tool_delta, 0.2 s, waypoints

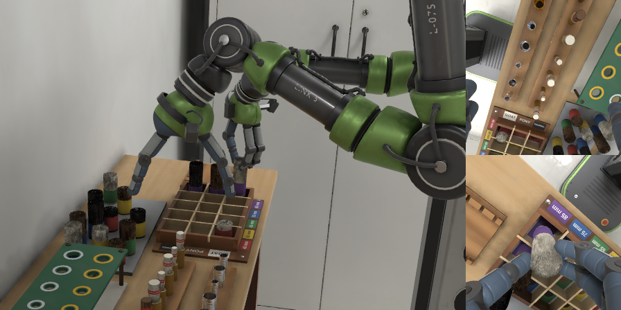R 45 566 1462, 0 100 0, 59 0 -81, 21, tips 0 -18 145, 12 20 146, -12 20 147. L -56 452 1043, 0 100 0, -99 0 -13, 126, tips 0 75 145, 12 -74 147, -12 -74 147. Base. Camera 675, 2 36 93, 100 -5 0

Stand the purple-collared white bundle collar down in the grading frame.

R500500517500500500485t500509496i500492497m500491497 L500500500 B500500500
